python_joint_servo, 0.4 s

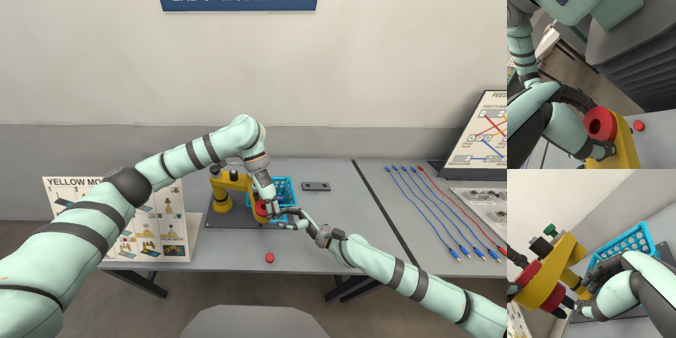R joints 15 54 -47 119 133 1 5, 381 -72 162, -2 100 -5, 99 2 -15, 19, tips 13 23 104, 20 55 105, 5 55 105. L joints 73 27 -53 90 145 -113 -32, 374 -18 236, 1 0 -100, 82 57 1, 49, tips 13 -9 104, 19 -69 106, 6 -71 106. Torso joints 301. Base. Head 2 40. Camera 113 1 634, 72 2 -70, 3 -100 0
right.servo_j([0.266, 0.944, -0.825, 2.070, 2.321, 0.011, 0.084])
right.gripper.move(0.019)
right.move_thumb(0.013, 0.023, 0.104)
right.move_index(0.020, 0.055, 0.105)
right.move_middle(0.005, 0.055, 0.105)
left.servo_j([1.276, 0.463, -0.929, 1.566, 2.524, -1.977, -0.554])
left.gripper.move(0.049)
left.move_thumb(0.013, -0.009, 0.104)
left.move_index(0.019, -0.069, 0.106)
left.move_middle(0.006, -0.071, 0.106)
torso.move(0.301)
base.move(0.000, 0.000, 0.000)
head.move(0.027, 0.699)

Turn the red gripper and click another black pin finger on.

right.servo_j([0.265, 1.059, -0.756, 2.030, 2.352, -0.159, 0.148])
right.gripper.move(0.024)
right.move_thumb(0.013, 0.021, 0.104)
right.move_index(0.020, 0.058, 0.105)
right.move_middle(0.005, 0.058, 0.105)
left.servo_j([1.295, 0.461, -0.928, 1.555, 2.543, -1.981, -0.549])
left.gripper.move(0.068)
left.move_thumb(0.013, 0.004, 0.105)
left.move_index(0.019, -0.080, 0.106)
left.move_middle(0.006, -0.081, 0.106)
